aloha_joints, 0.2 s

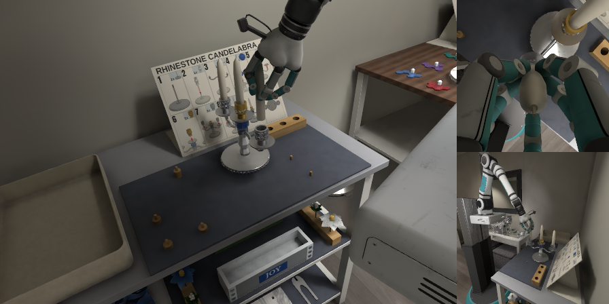R joints 18 16 129 53 23 52, 544 -73 1120, 41 20 -89, -39 -84 -37, 18, tips 0 -18 146, 16 -5 147, 9 13 147, -11 14 147, -16 -5 147. Torso joints 859. Base. Camera 85 414 1437, 63 -50 -59, -68 -73 -10
[0.315, 0.285, 2.250, 0.929, 0.406, 0.915, 0.12, 0.000, -0.018, 0.146, 0.016, -0.005, 0.147, 0.009, 0.013, 0.147, -0.011, 0.014, 0.147, -0.016, -0.005, 0.147, 0.859, 0.000, 0.000, 0.000]

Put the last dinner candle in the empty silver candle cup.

[0.314, 0.298, 2.251, 0.955, 0.400, 0.887, 0.02, 0.000, -0.006, 0.140, -0.003, 0.001, 0.136, -0.003, -0.004, 0.135, 0.001, -0.001, 0.135, 0.002, 0.001, 0.136, 0.859, 0.000, 0.000, 0.000]
